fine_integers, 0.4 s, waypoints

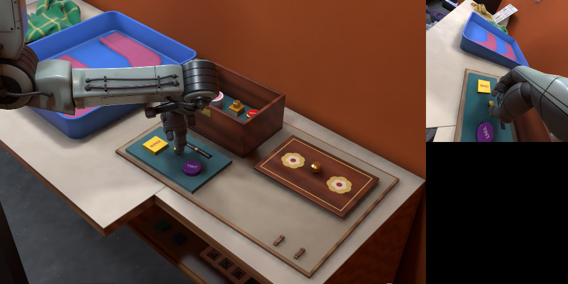R 343 16 69, 0 0 -100, 21 98 0, 25, tips 20 34 149, 30 78 150, 8 78 149, -13 49 80. Camera -92 -892 891, 39 67 -64, 86 -51 0
34323,1586,6936,3329,31236,-4,2478,1989,3417,14853,3048,7828,14998,802,7781,14944,-1347,4855,7975

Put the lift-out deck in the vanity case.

34424,1759,4336,3273,31237,-26,1728,1988,3917,14853,3048,7329,14998,802,7381,14944,-1347,4856,8050
